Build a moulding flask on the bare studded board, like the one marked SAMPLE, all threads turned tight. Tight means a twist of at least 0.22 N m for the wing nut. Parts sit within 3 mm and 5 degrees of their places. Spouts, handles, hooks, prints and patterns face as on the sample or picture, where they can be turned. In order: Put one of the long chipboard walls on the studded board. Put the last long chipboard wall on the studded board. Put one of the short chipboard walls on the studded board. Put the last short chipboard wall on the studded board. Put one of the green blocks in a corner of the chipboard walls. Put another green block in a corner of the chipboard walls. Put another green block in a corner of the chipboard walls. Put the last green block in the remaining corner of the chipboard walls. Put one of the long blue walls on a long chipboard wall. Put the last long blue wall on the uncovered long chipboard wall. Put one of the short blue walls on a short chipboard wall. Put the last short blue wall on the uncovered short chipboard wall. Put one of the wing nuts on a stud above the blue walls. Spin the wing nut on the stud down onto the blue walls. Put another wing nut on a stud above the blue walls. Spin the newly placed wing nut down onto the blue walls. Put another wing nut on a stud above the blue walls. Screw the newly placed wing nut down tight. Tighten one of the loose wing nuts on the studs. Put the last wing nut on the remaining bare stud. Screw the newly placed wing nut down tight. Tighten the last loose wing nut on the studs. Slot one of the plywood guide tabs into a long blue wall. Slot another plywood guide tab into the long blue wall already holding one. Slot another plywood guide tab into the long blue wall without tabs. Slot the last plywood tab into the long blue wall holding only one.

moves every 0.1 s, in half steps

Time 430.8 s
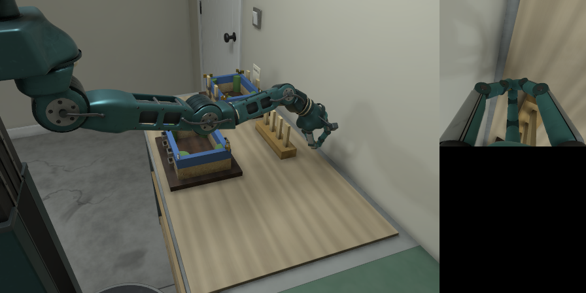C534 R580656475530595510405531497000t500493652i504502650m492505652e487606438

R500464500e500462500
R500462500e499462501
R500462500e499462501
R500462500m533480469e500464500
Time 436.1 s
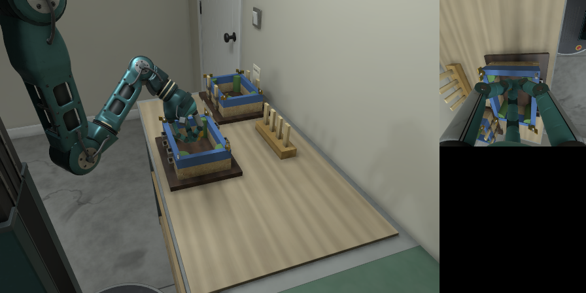C534 R475634450523597510407519531000t500493651i504502650m492505652e415610401

R417530481502510504500t498528480i475487480m533477465
R431528483500508506500t498528480i475487480m533477465
R456528489500506506500t498528480i475487480m533477465
R480524495500504503500t498528480i476487480m533477465
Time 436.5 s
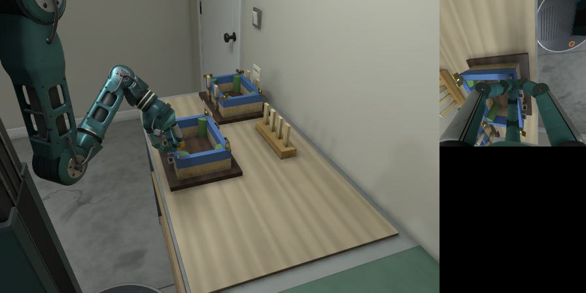C534 R463639447521597509408517536000t500493651i504502650m492505652e411610391

R494514500t498528480i476487481m533477465
R499504501t498528480i476487481m534477465
Rt498528480i476487481m534477465
Rt498528480i476487481m534477465
R500500500t498528480i476487481m534477465
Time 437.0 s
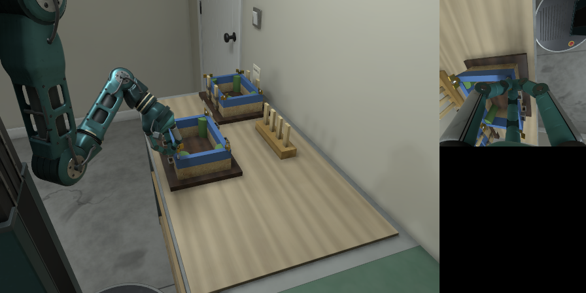C534 R462641447521597509409516537000t500493651i504502650m492505652e411609390

R501506499500498503500t498528480i476487481m534477465
R501510499500496503500t498528480i476487481m534477464
R501508499t498528480i476487481m534477464
R500508500t498528480i476487481m534477464
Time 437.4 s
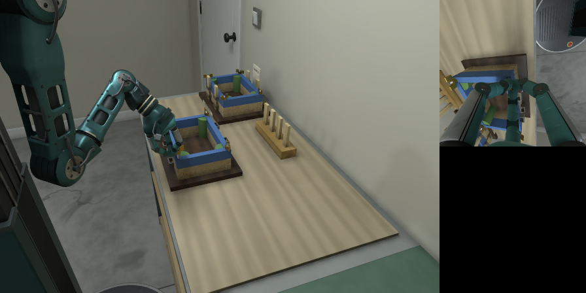C534 R462643447520598510408515535000t500493651i504502650m492504652e410609390

R499508499t498528480i476487481m534477464
R499510499t498528479i476487481m534477464
R500510500t498528480i476487482m534477464
R500510500t498528479i476487481m534477464
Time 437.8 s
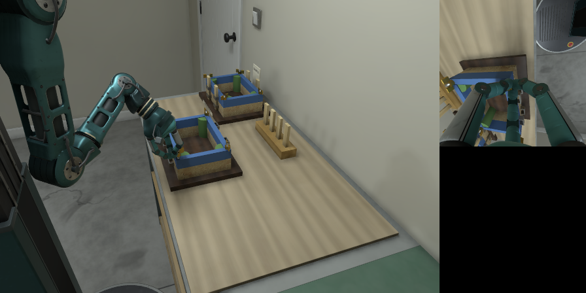C534 R462645447520598509408515535000t500493651i504502651m492504652e410609389

R500506500t498528480i476487481m534477464
Rt498528480i476487481m534477464
Rt498528480i476487481m534476464
Rt498528480i476487482m534476464
R500500500t498528479i476487481m534476464
R500504500499500499500t498528479i476487481m534476464
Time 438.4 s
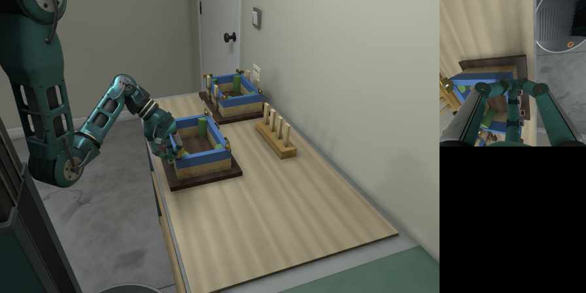C534 R462646447520598509408515535000t500493651i504502651m492504652e410609389

R499506501497500500500t499520487i483491488m526482477
Rt500506497i495497497m508494495
Rt500499500i501500500m499500500
Rt500499500
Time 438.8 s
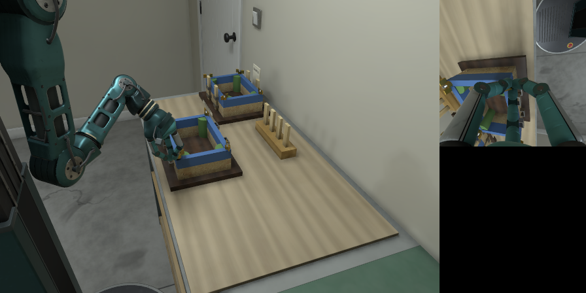C534 R462646447520598508408515535001t500491652i505503651m490506652e410609389

Rt500499499i501501499m499501499
Rt500499499i502501500m499501499
Rt500495499i507504500m495503499
Rt500491500i509505501m493504500
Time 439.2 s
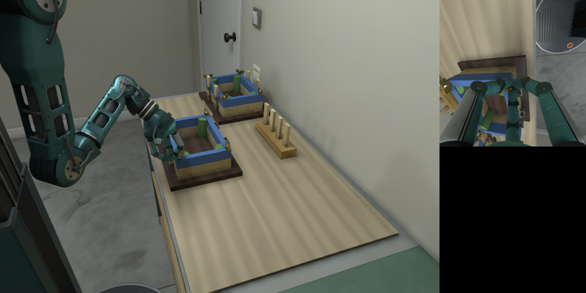C534 R462646447519598508408515535009t500487651i509505651m488507651e410609389

Rm495503501
Rt500497501i505503501m498501501
hold
Ri501501501
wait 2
